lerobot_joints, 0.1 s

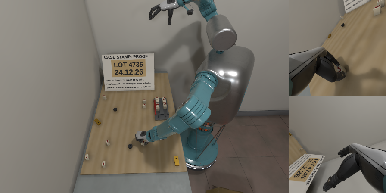R joints 146 3 -74 77 -98 90 -142, 444 66 584, 43 -12 -89, 76 58 29, 96, tips 15 -12 123, 21 106 124, 4 106 125. L joints 30 118 -85 123 140 16 -38, 260 530 39, 0 0 -100, -98 -20 0, 12, tips 15 -27 124, 15 -63 126, 6 -44 74. Torso joints 277. Base. Camera -25 899 925, 40 -57 -72, -82 -57 -1
{"right_j1.pos": 146.5, "right_j2.pos": 3.3, "right_j3.pos": -73.6, "right_j4.pos": 77.1, "right_j5.pos": -97.6, "right_j6.pos": 89.7, "right_j7.pos": -141.8, "right_grip.pos": 100, "right_thumb_x.pos": 15.0, "right_thumb_y.pos": -12.0, "right_thumb_z.pos": 123.1, "right_index_x.pos": 21.2, "right_index_y.pos": 105.7, "right_index_z.pos": 124.2, "right_middle_x.pos": 4.0, "right_middle_y.pos": 106.3, "right_middle_z.pos": 125.3, "left_j1.pos": 29.7, "left_j2.pos": 118.4, "left_j3.pos": -84.8, "left_j4.pos": 123.3, "left_j5.pos": 140.0, "left_j6.pos": 16.3, "left_j7.pos": -38.2, "left_grip.pos": 12, "left_thumb_x.pos": 15.1, "left_thumb_y.pos": -26.7, "left_thumb_z.pos": 124.5, "left_index_x.pos": 15.2, "left_index_y.pos": -63.1, "left_index_z.pos": 125.9, "left_middle_x.pos": 6.1, "left_middle_y.pos": -43.5, "left_middle_z.pos": 73.8, "t1.pos": 276.7, "forward.pos": 0.0, "left.pos": 0.0, "turn_left.pos": 0.0}

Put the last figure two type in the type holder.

{"right_j1.pos": 146.5, "right_j2.pos": 3.3, "right_j3.pos": -73.6, "right_j4.pos": 77.1, "right_j5.pos": -97.6, "right_j6.pos": 89.7, "right_j7.pos": -141.8, "right_grip.pos": 100, "right_thumb_x.pos": 15.0, "right_thumb_y.pos": -12.0, "right_thumb_z.pos": 123.1, "right_index_x.pos": 21.2, "right_index_y.pos": 105.6, "right_index_z.pos": 124.3, "right_middle_x.pos": 4.0, "right_middle_y.pos": 106.3, "right_middle_z.pos": 125.3, "left_j1.pos": 29.7, "left_j2.pos": 118.4, "left_j3.pos": -84.8, "left_j4.pos": 123.4, "left_j5.pos": 140.0, "left_j6.pos": 16.3, "left_j7.pos": -38.2, "left_grip.pos": 0, "left_thumb_x.pos": 16.1, "left_thumb_y.pos": -31.7, "left_thumb_z.pos": 123.5, "left_index_x.pos": 16.2, "left_index_y.pos": -58.1, "left_index_z.pos": 123.9, "left_middle_x.pos": 6.1, "left_middle_y.pos": -43.5, "left_middle_z.pos": 70.8, "t1.pos": 276.7, "forward.pos": 0.0, "left.pos": 0.0, "turn_left.pos": 0.0}
